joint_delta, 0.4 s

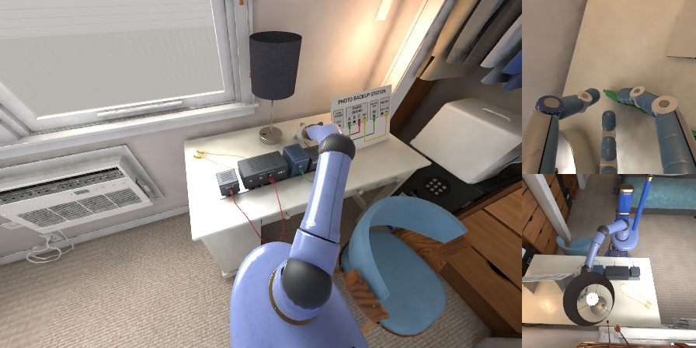R joints 42 60 19 65 4 5 154, 756 -380 35, 76 -26 -60, -58 18 -80, 26, tips 0 -21 147, 19 10 146, -18 10 146. Torso joints 408. Base. Camera 14 125 655, 63 -22 -75, -33 -95 0

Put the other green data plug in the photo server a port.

R488545498448502502492501t500501500i500500500m500500500 B500500500
